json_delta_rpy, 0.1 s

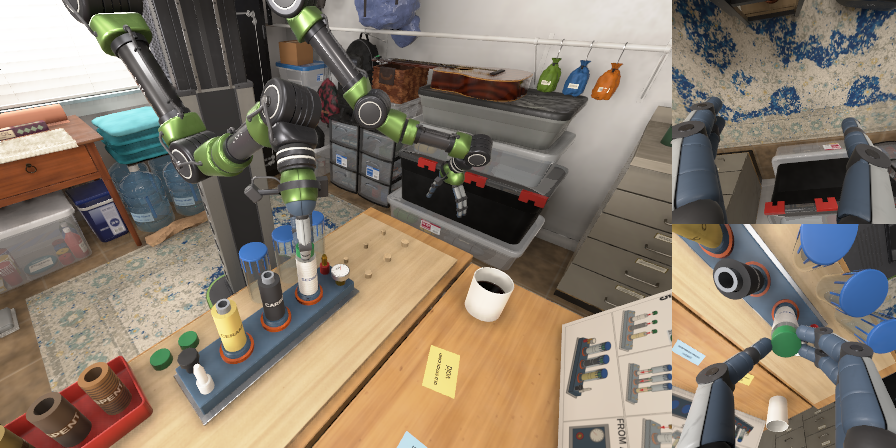R 623 -63 1024, 0 0 -100, -91 40 0, 26, tips 0 -21 145, 12 22 146, -12 23 146. L 442 593 790, 0 0 -100, -100 0 0, 126, tips 0 75 145, 12 -74 147, -12 -74 147. Base. Camera 1014 -248 1383, -68 44 -59, 55 84 -1

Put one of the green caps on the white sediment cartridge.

{"right": {"position": {"x": 0.5, "y": 0.4, "z": -4.5}, "grip": 0.09}}
